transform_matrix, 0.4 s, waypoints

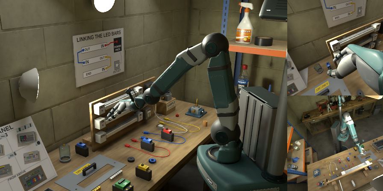R 490 -308 249, 79 8 -61, 3 -100 -9, 21, tips 15 22 125, 15 72 125, 6 44 75. Base. Camera 581 1018 822, -17 -93 -33, -98 18 0
matrix: 0.611 0.028 0.791 0.490 -0.056 -0.995 0.078 -0.308 0.790 -0.091 -0.606 0.249; gripper: 0.021; thumb: 0.015 0.022 0.125; index: 0.015 0.072 0.125; middle: 0.006 0.044 0.075
base: 0.000 0.000 0.000

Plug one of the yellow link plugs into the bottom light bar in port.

matrix: 0.581 -0.251 0.775 0.399 -0.201 -0.966 -0.162 -0.448 0.789 -0.062 -0.611 0.204; index: 0.015 0.071 0.125
